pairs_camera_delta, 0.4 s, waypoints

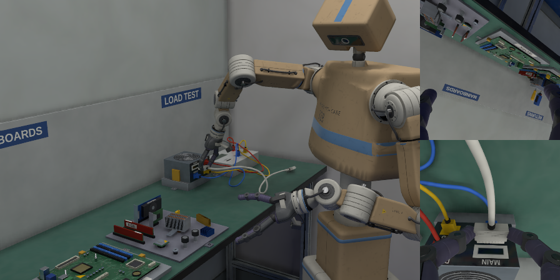R -17 107 1920, -28 85 43, -57 22 -79, 35, tips 0 -25 146, 0 27 146. L 83 203 1215, -89 29 35, -9 63 -77, 126, tips 0 75 146, 0 -74 147. Base. Camera 689, -2 -97 -25

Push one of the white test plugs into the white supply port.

R: position x=-17 y=-2 z=+11 rotation rx=+2.1 ry=-0.8 rz=+2.6 grip=-16 thumb thumb_x=+0 thumb_y=+14 thumb_z=-4 index index_x=+0 index_y=-22 index_z=-7 | L: position x=+0 y=+0 z=-1 | base forward=+0 left=+0 turn_left=+0.0
